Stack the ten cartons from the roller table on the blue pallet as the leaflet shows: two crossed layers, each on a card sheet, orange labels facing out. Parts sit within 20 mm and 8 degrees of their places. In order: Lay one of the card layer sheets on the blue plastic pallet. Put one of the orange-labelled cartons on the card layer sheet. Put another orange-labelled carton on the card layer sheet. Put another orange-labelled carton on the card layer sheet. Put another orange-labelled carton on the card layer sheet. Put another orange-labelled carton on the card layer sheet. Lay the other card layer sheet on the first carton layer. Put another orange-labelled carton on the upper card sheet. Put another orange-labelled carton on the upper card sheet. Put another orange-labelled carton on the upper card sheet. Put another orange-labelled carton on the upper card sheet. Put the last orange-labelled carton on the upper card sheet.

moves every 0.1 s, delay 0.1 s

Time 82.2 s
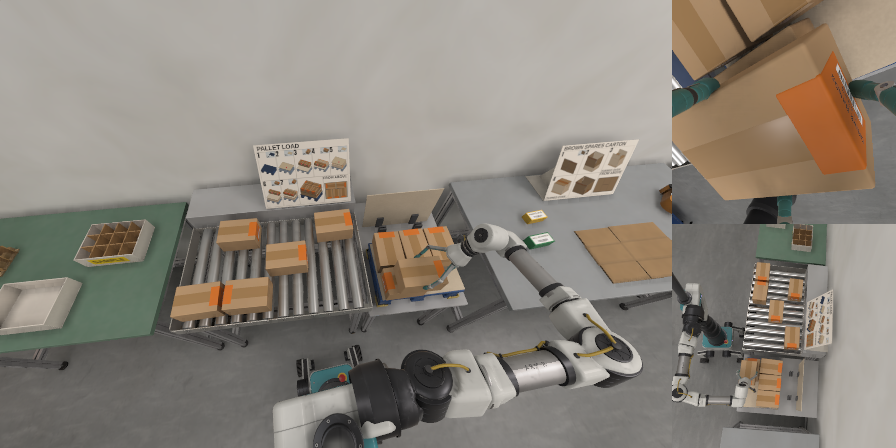C557 R597736345461592496556520419129t500429700i559537701m439536700e640651261 E488557

R572497506
R565497505i458473497
R555499504
R540511502
R526525501
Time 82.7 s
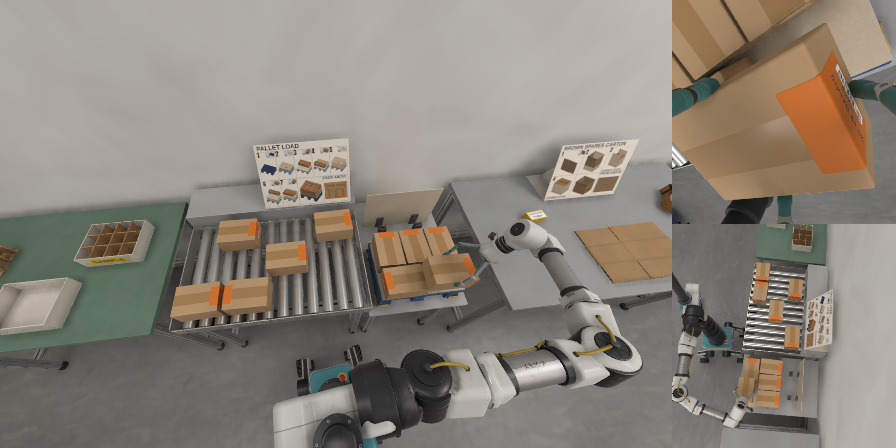C557 R625737348461592496555520419129t500429700i560536701m439536700e640651263 E488557

R512542500
R504551500
R499549501
R497540502
R496528502
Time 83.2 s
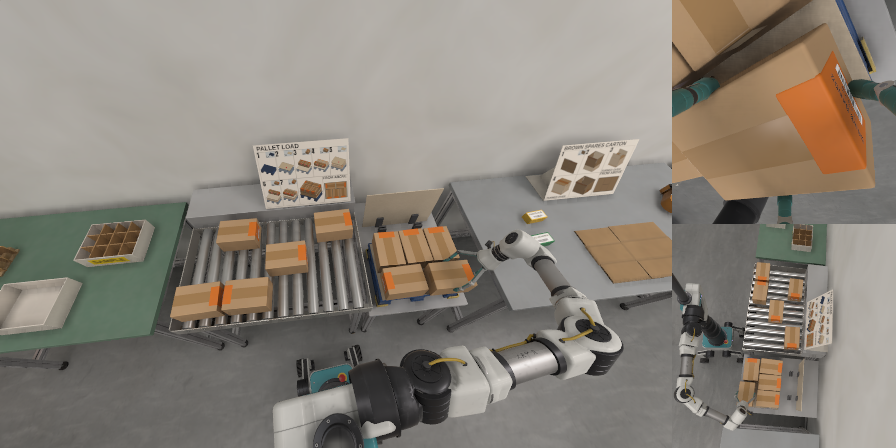C557 R628758349461592496556519419129t500429700i560536701m439536700e638656270 E488557

R496520501t499526501i468480499m533475499
R497510500t500509501i489493501m511492501
Rt500499500i501500500m499500500
Rt500499500i501500500m499500500
Rt500499500i501500500m499500500
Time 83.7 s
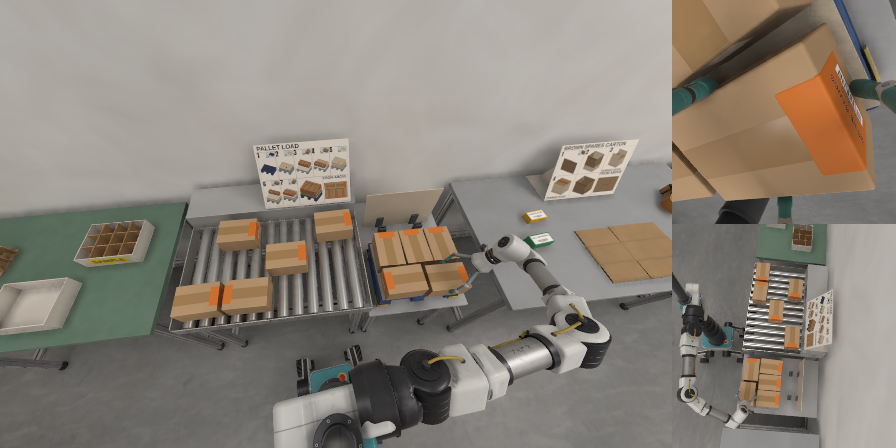C557 R627763350462592496556519419134t500426699i561537701m436538700e638658272 E488557

R499499499t500499500i501501500m499500500
Rt500495500i505502500m497501500
Rt500495500i507503499m496502500
Rt500497500i505501499m496501500
Ri502500499m498500500
R499498499502500500500
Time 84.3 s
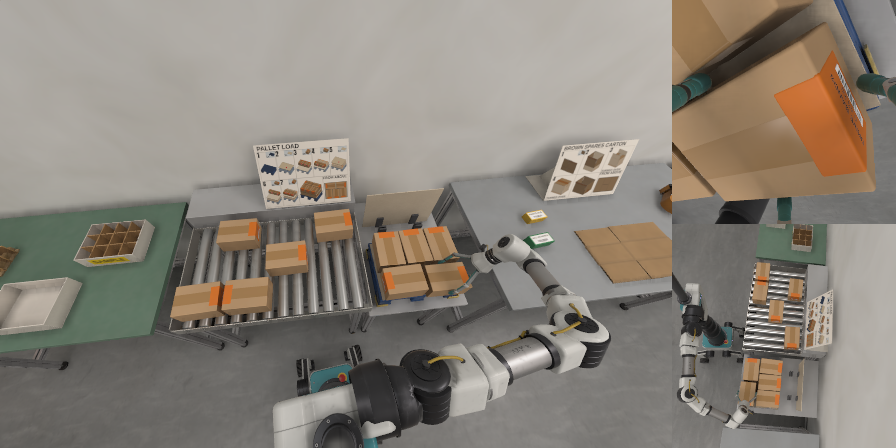C557 R627763350461592496555520419146t500421699i568540700m431540700e638658272 E488557

R499494498507500500500
R499490497512500501500
R499488496516501502500e506486470
R499488498517501502500
R499492502513500502500
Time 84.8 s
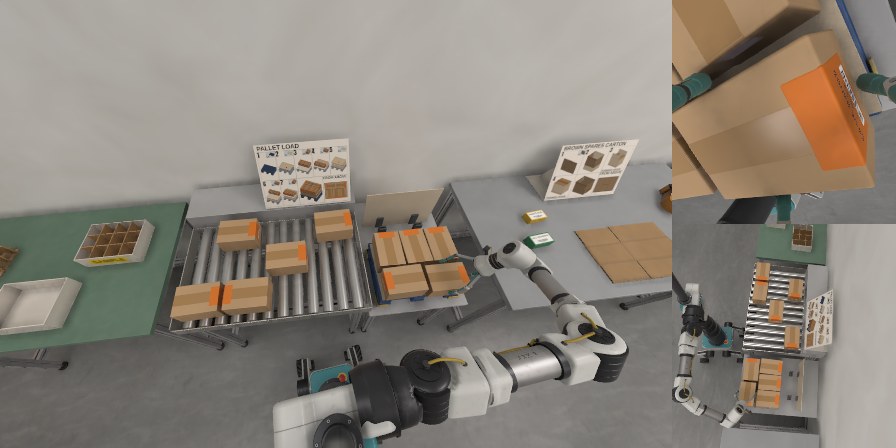C557 R627760350460591512555534423146t500421699i568540700m431540700e640652263 E488557

R498495507508500501500
R498498508
R497497508m502498500
R498494505500500500500m505496501
R499492502499500500500m506495501
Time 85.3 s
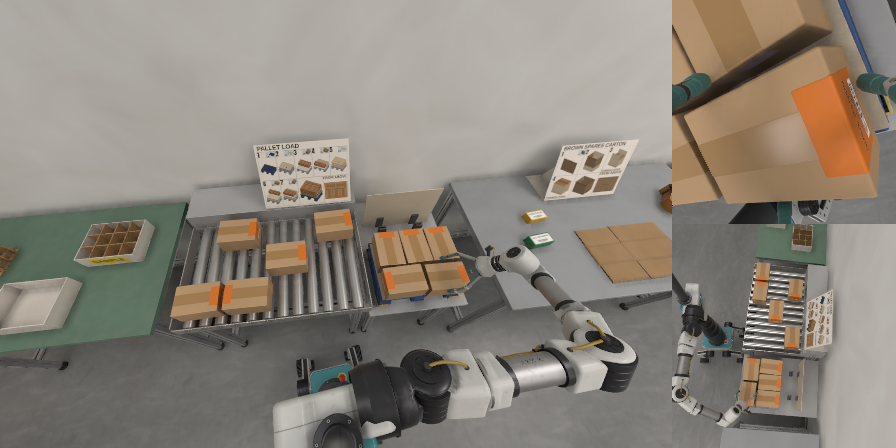C557 R627759354459589517555539426148t500421699i568540700m428542699e640652262 E488557

R499492500m506495501
hold
Rm505495501
hold
hold
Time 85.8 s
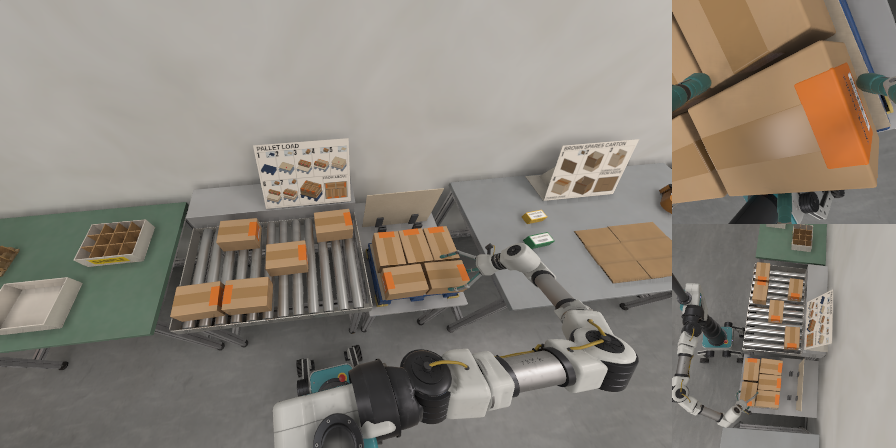C557 R627757354459590517555539426146t500421699i568540700m431540699e640652262 E488557

hold
Rm503496501
R499491499
R499479499
R497465504500501500500t500506500i496497500m501498500
R492454513500503499500t500511500i491494500m500499500
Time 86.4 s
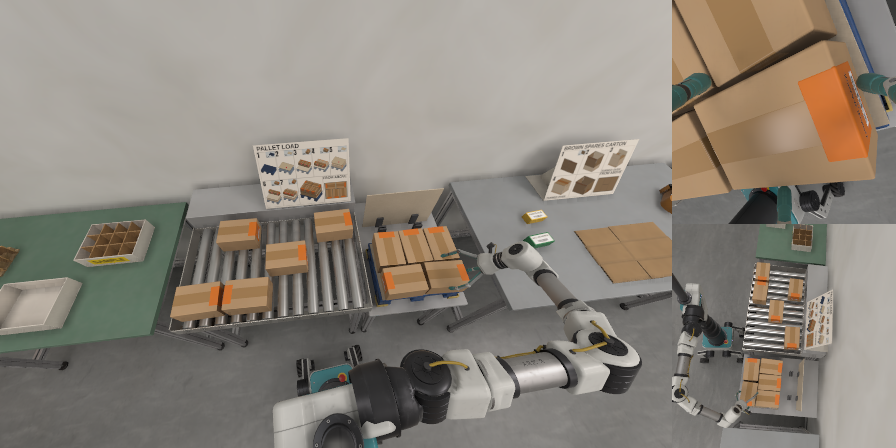C557 R627752354459590517554539426142t500422699i567539700m433538700e640651260 E488557

R485455528500506498500t500512500i490494500
R477463544501509497500t500512500i500501500
R471474556501511496500t500512500
R467480563501512496500t500512500i505503500m500501500
R467482565502513496500t500512500
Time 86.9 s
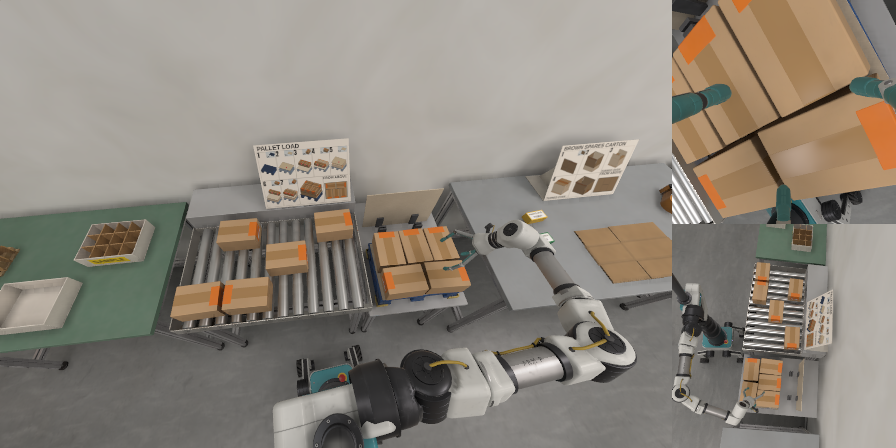C557 R618737374466591523546537419126t500444699i564537700m432539700e639654269 E488557

R467482565502513495500t500512500
R467482565502513495500t500512500
R466482566502513495500t500512500e476518559
R466483566502513495500t500512500e472511558
R466482566502513495500t500512500e467506559
